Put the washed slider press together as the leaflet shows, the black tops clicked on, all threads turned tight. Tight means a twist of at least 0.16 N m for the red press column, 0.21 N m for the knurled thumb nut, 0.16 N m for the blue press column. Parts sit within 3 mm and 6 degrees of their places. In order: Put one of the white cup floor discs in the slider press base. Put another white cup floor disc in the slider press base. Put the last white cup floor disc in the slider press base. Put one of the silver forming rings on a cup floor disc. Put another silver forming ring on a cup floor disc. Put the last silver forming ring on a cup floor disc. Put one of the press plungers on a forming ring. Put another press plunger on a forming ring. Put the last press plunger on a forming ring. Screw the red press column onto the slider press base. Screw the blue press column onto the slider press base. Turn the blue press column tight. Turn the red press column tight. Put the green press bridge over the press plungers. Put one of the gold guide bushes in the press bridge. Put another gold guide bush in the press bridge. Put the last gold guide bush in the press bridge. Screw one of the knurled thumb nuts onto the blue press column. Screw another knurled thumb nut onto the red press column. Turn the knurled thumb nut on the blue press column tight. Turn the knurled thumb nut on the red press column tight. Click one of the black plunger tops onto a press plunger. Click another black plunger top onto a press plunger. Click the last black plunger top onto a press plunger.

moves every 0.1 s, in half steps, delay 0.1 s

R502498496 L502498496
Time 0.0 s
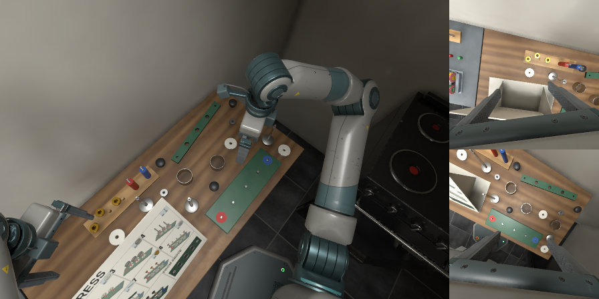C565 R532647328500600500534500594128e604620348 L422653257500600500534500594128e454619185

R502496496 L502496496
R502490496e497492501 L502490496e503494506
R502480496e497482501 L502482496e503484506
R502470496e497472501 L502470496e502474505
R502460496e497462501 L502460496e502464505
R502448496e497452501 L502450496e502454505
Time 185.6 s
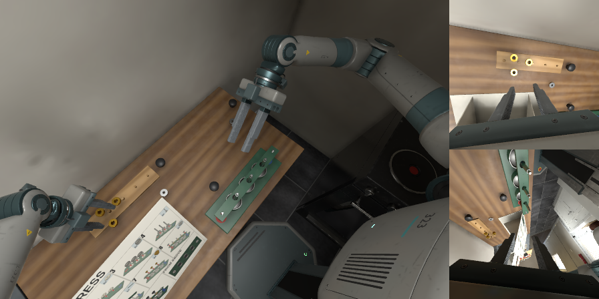C565 R524641321466564431558456431050e627619386 L426684278514599508546486588050e440583195

L476624498489538528500e503550568
L485596498493524520500e503542556
L493560500497512511500
L499530498499506505503
hold
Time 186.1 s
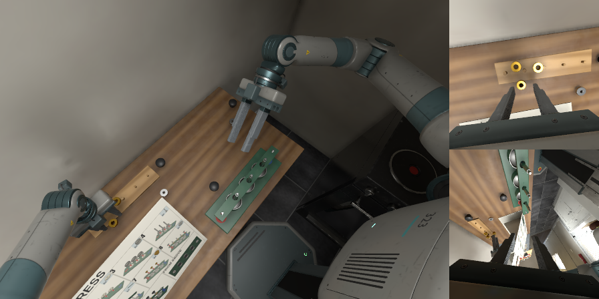C565 R524641321466564431558456431050e627618386 L422705277501600500565499576050e440592206

hold
L502498499
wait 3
L500504496
L496512493
L494524490
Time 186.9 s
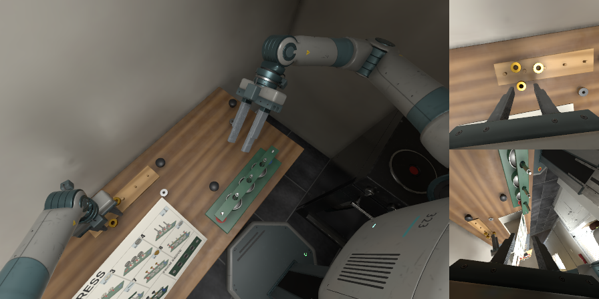C565 R524641321466564431558456431050e627618386 L422706277500600500565500576053e440592207

L492532491
L496534493
L498530497
L502520499501500502500
hold
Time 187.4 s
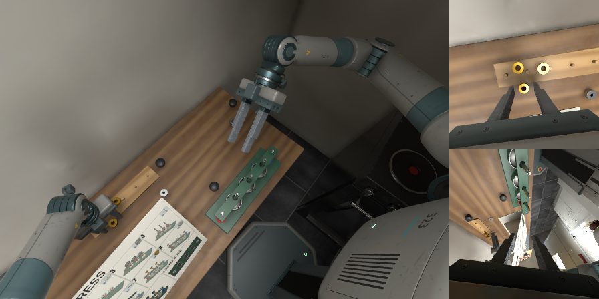C565 R524641321466564431558456431050e627618386 L420711276500600500565500576053e441596208

hold
hold
hold
L502498499500500500460
L502498499500500500460
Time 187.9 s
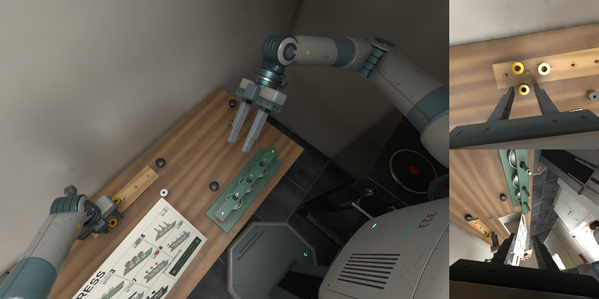C565 R524641321466564431558456431050e627618386 L421713276500600500565500576053e441597208

L502498499500500500460
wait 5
L502500499
hold
hold
R512506516505498497500 L502480499
R523516535511498496500 L502456499
R544530569521496492500 L502416499
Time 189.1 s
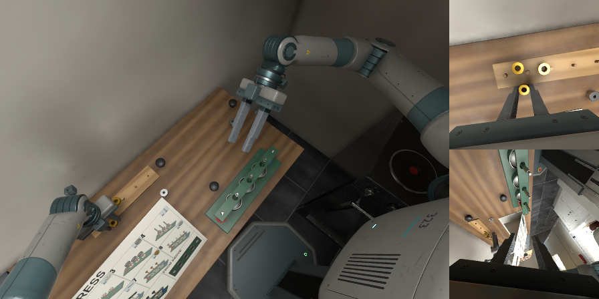C565 R524642322467564431558456431050e627618386 L420712276500600500565500576029e441597208

R561542594529494490500 L504384500
R573550615535492489500 L509360499e494426471
R576554625538492486500 L513352502e498420473
R578556631540492485500 L517350501
R578554631539492484500 L521350504
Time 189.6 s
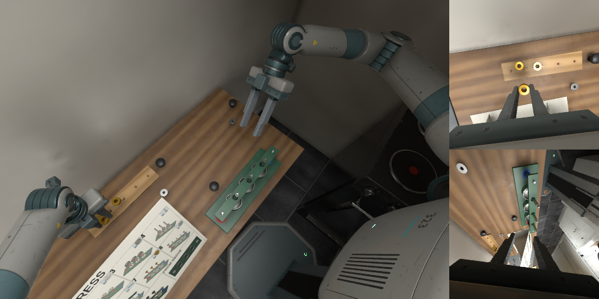C565 R536651341474579444558467426050e635613388 L421690276499600501565500576028e440585202

R578554631541492483500 L526350505
R579554630541490483500 L533352508
R578554631542490484500 L543354509e508434493
R579554632540490485500 L554358512e510432497
R579552632540492485500 L569368517e510434506
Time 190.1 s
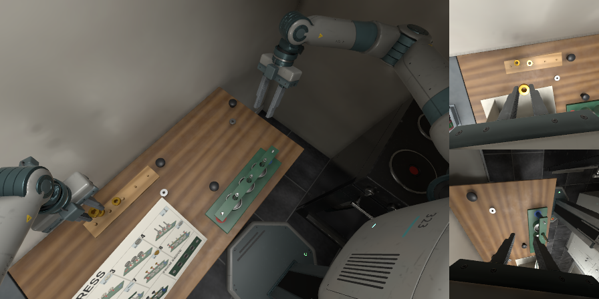C565 R550662366486593466560481423050e644608388 L427661278500600500565500576028e440572196

R579550632540492485500 L585378522e511438514
R579550632542492484500 L602400528e511444526
R576548627540492485500 L619422532e510454536
R564540608534494487500 L631452536e509462546
R550530584526494489500 L639476538e508470560
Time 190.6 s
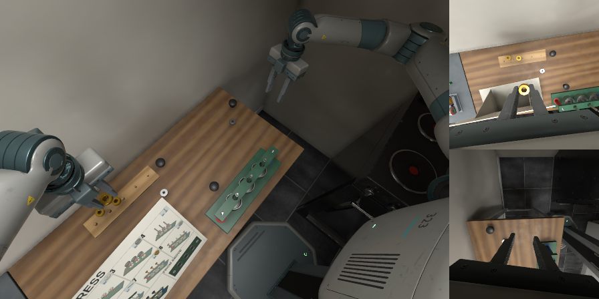C565 R565672392496599490563495423050e651606388 L444641283499600500565500576028e443560198

R531518552518496494500 L643494541e509474569
R515508526510498497500 L645502540e510480580
R507502508 L645508540e513484588
L645508537e518484596
L645510537e524480602
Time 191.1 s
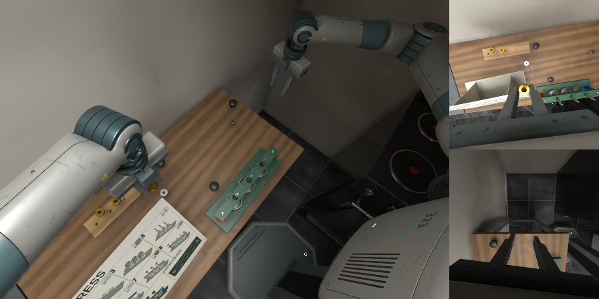C565 R570675401500600499565500424050e654605387 L472640291499600500565501576028e445554211

L646508539
L646508539
L645510540
L644512538e546490621
L644514538e556492625
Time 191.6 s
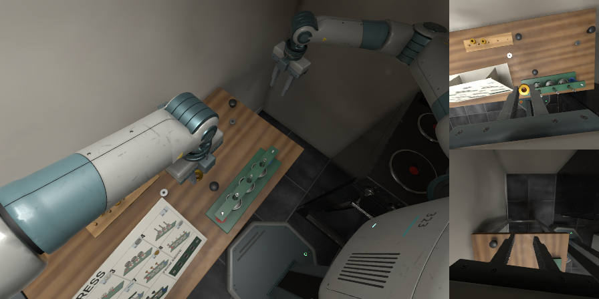C565 R570675401500600500565500424050e654605387 L499642299499600500565501576028e450550232

L641522537e564496627
L640534536
L632552534
L623570531
L601592526
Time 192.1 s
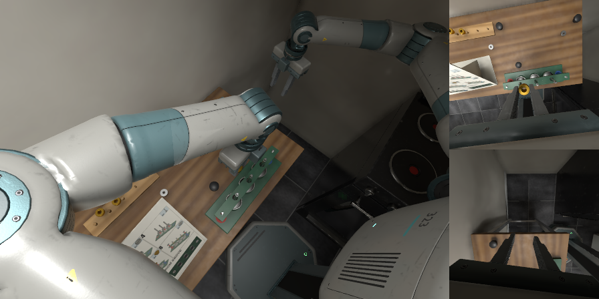C565 R570675401500600500565500424050e654605387 L526648307499600499565501576028e463549257

L580608518e552574592
L551602512e533568564
L528584504
L513552499
hold
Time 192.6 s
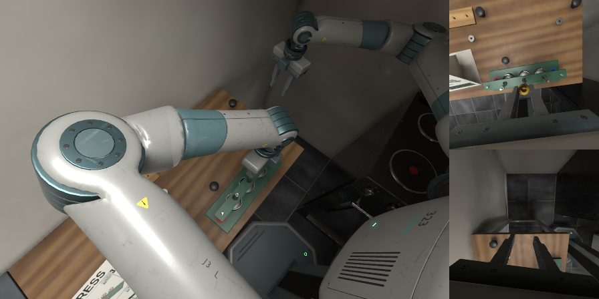C565 R570675401500600500565500424050e654605387 L539667311500600499565501576028e472561274

hold
hold
hold
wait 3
R497498495 L498498497
L497500495
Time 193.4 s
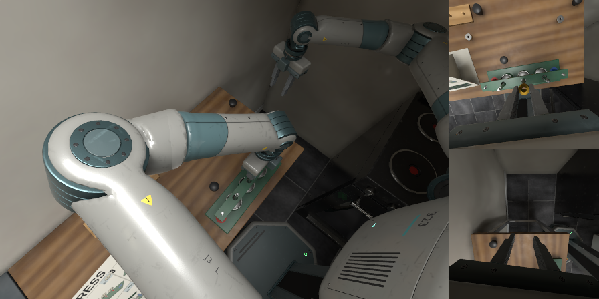C565 R570675401500600500565500424050e654605387 L540669311500600500565500576028e473564275

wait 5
R500496496
hold
hold
L500508496
L500520496
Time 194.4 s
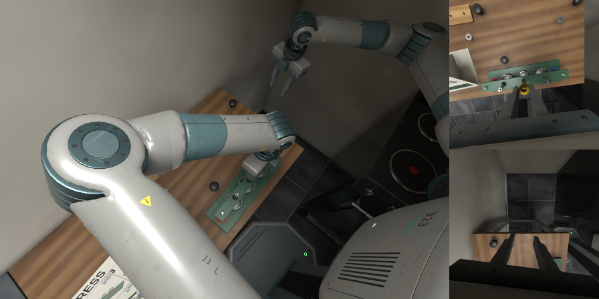C565 R569675401500600500565500424050e654606387 L539669311500600500565500576028e472564275

L501532497
R501498497 L501540497
L501548497
L501558497
L501560497
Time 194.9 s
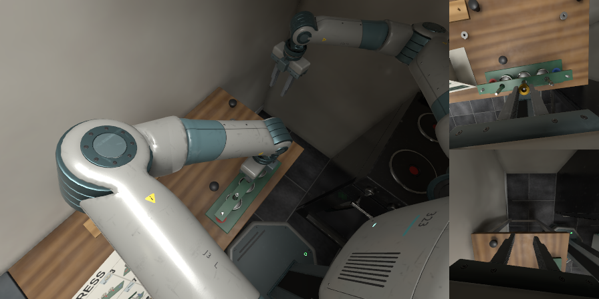C565 R569675401500600500565500424050e654606387 L539677311500600500565500576028e472569276

L501560497
L501546497
L501532497
L501520497
L500514496
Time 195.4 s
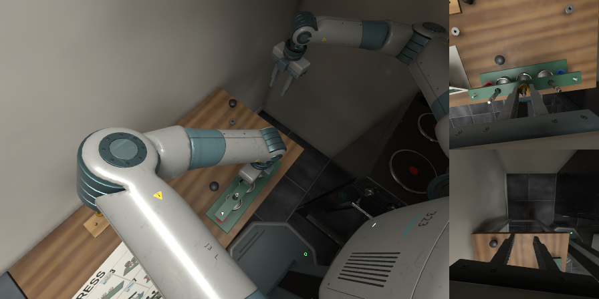C565 R569675401500600500565500424050e654606387 L539686311500600500565500576028e473577278

hold
hold
L501500497
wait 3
L501502497
L501506497
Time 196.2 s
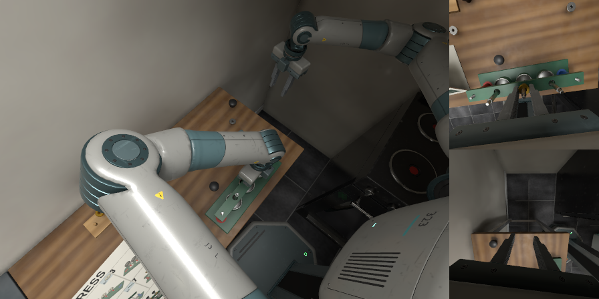C565 R569675401500600500565500424050e654606387 L539688311500600500565500576028e473579278

L500510496e501506502
L500512496500500500516e501508502
Le501504502
hold
hold
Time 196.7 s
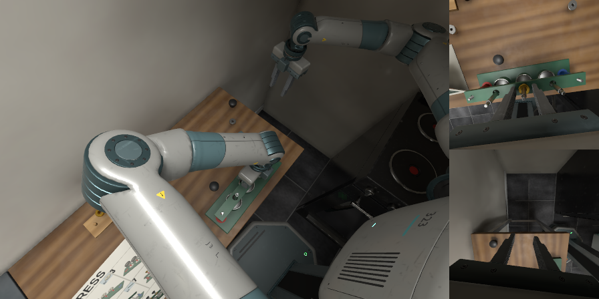C565 R569675401500600500565500424050e654606387 L539690311500600500565500576044e473580279

hold
hold
L499482498
L499462498
L499436498
L501420497
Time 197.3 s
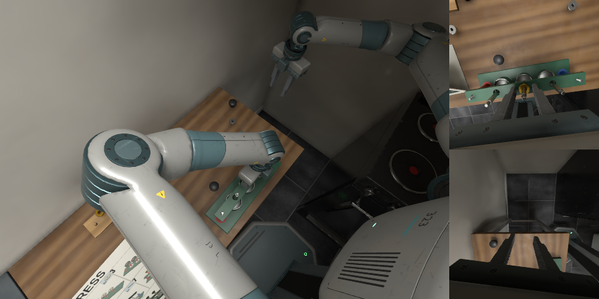C565 R569675401500600500565500424050e654606387 L539688311500600500565500576044e473579278

L500410496
L490406494e491432477
L456418489500496500500e471438455
L417434486500494500500e444448426
L382464482500490500500e425472405
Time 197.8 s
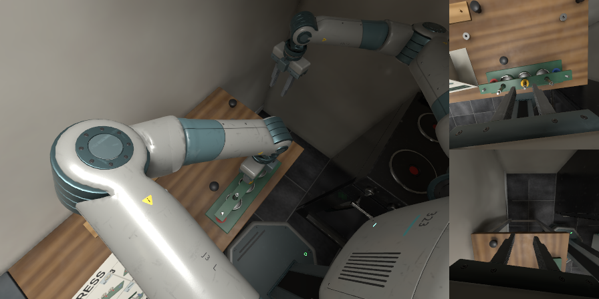C565 R569675401500600500565500424050e654605387 L538672311500600500565500576044e471566274

L363488477500488500503e424488399
L355508475500488500500
L353516476500488500500
L354520477500488500500
L354522477500488500500
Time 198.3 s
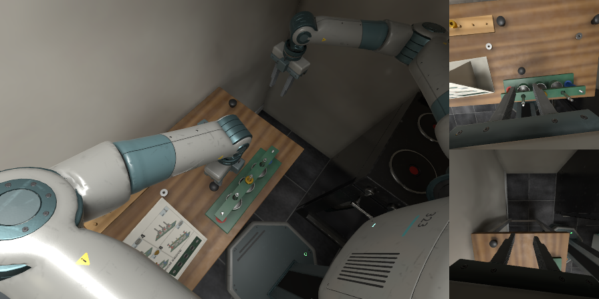C565 R569675401500600500565500424050e654606387 L513669307500600500559500580047e457563255

L353522476501486502500e453520409
L353524476501486502500e461516414
Re494498501 L353522476501486502500
L353522476501488502503
L353522476501488502500
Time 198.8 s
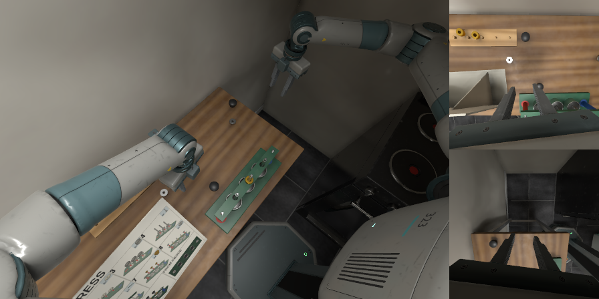C565 R569675401500600500565500424050e654606387 L484674303501600500552499585047e448567237

L353524476499488503500
L353524476498488501500
L354524477501488502500
L356528476501488502500
L357536475501488502500
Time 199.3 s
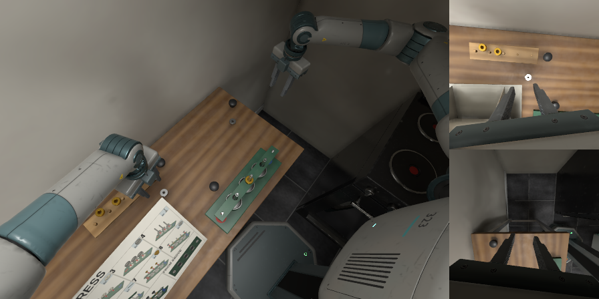C565 R569675401500600500565500424050e654605387 L456679300501600500545500589050e443572224

L361546478501488502500e494546490
L368560478501488502500e497552507
L382580482501490502500
L402594484501492502500
L433594489501494502500
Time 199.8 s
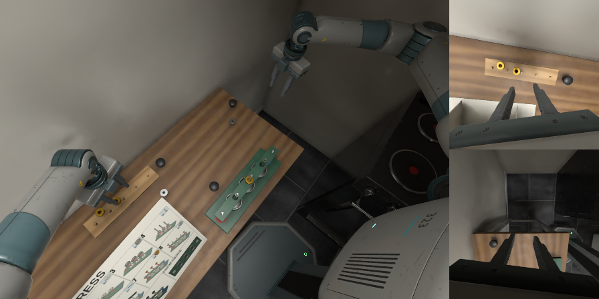C565 R569675401500600500565500424050e654605387 L429688296501600500538500593050e442581221

L461580493
L484552496
hold
hold
hold
